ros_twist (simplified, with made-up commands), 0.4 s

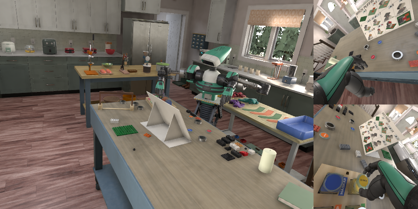R 488 -299 127, 0 -1 -100, 86 51 -1, 43, tips 14 18 124, 24 77 125, 6 75 125, -10 43 56, -22 42 51. L 441 271 193, -1 0 -100, -100 0 1, 65, tips 15 -7 124, 24 -86 126, 6 -87 125, -10 -41 66, -21 -39 60. Base. Camera 2204 705 770, -80 -49 -34, -54 84 8

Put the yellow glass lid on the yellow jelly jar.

right_twist: {linear: {x: 0.008, y: -0.026, z: -0.021}, angular: {x: 0.00, y: 0.00, z: 0.00}}
right_gripper: {position: 0.028}
right_thumb: {thumb_x: 0.000, thumb_y: 0.000, thumb_z: 0.000}
right_index: {index_x: 0.000, index_y: 0.000, index_z: 0.000}
right_middle: {middle_x: 0.000, middle_y: 0.000, middle_z: 0.000}
right_ring: {ring_x: 0.000, ring_y: 0.000, ring_z: 0.000}
right_little: {little_x: 0.000, little_y: 0.000, little_z: 0.000}
left_twist: {linear: {x: 0.000, y: 0.000, z: 0.000}, angular: {x: 0.00, y: 0.00, z: 0.00}}
left_gripper: {position: 0.065}
left_thumb: {thumb_x: 0.000, thumb_y: 0.000, thumb_z: 0.000}
left_index: {index_x: 0.000, index_y: 0.000, index_z: 0.000}
left_middle: {middle_x: 0.000, middle_y: 0.000, middle_z: 0.000}
left_ring: {ring_x: 0.000, ring_y: 0.000, ring_z: 0.000}
left_little: {little_x: 0.000, little_y: 0.000, little_z: 0.000}
cmd_vel: {linear: {x: 0.000, y: 0.000}, angular: {z: 0.000}}
